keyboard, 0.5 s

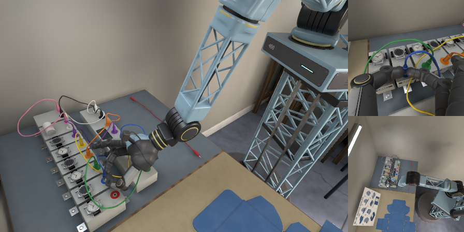R -154 528 370, -78 55 -30, -36 0 93, 4, tips 0 -16 159, 30 106 170, 0 11 161, -30 107 170. Base. Camera 612, 6 61 79, 100 -9 0

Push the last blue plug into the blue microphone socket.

> a4 r16 s1 z9 thumb 0 -6 1 index 0 8 -6 middle 0 9 3 ring 0 9 -7
